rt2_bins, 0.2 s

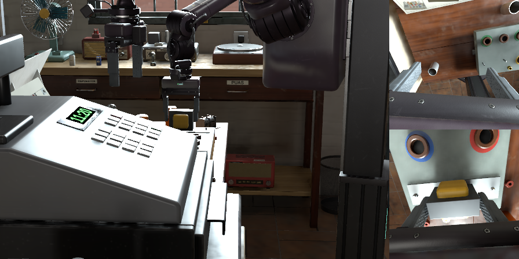R 450 -232 103, 0 1 -100, 97 24 0, 79. L 409 251 313, 0 0 -100, -2 -100 0, 110. Base. Camera -175 1540 561, 30 -92 -26, -95 -31 0

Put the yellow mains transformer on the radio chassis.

0 128 128 128 128 128 128 58 128 128 128 128 128 128 0 128 128 128
